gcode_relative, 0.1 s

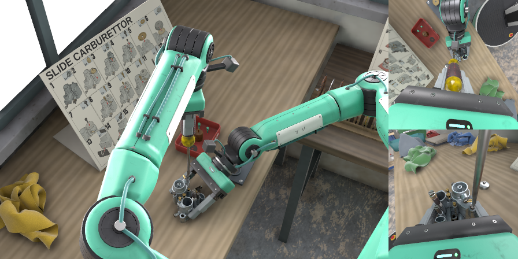R 561 -60 20, 28 84 -47, 95 -31 0, 75. L 582 -103 262, 3 4 -100, -75 66 0, 31. Base. Camera 139 433 1053, 40 -51 -76, -79 -61 -1

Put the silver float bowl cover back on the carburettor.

T1 G91 G1 X0.0 Y0.0 Z0.0 A0.0 B0.0 C0.0 S65.2
T2 G91 G1 X-0.2 Y-0.1 Z-0.3 A0.0 B0.0 C11.2 S0.0
